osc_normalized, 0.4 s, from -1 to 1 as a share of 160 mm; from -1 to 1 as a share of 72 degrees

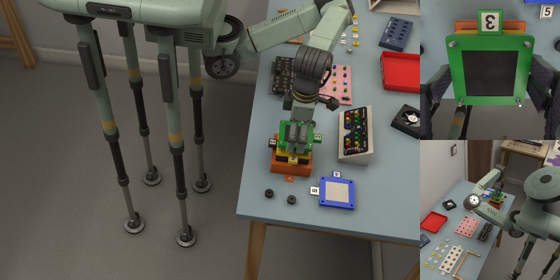R 488 -267 113, 0 0 -100, 5 -100 0, 89. Base. Camera 443 -1081 1025, -15 63 -77, 98 22 0

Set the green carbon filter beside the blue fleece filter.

[0.171, -0.118, 0.292, 0.000, 0.000, 0.000, -0.36, 0.000, 0.000, 0.000]
